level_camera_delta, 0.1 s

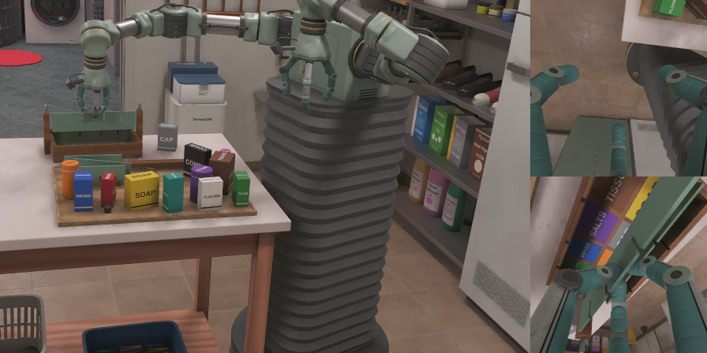R -454 642 2019, -5 99 13, -37 -14 92, 10, tips 0 -6 145, 14 9 146, -14 8 147. L 133 434 1629, 0 100 0, -82 0 58, 92, tips 0 53 146, 47 -27 147, -46 -27 147. Base. Camera 1648, 3 37 93, 100 -8 0

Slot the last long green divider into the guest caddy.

R500503501499500499490t500512493i500492498m501491498 L500500500500500500499t500499500i500500500m500500500
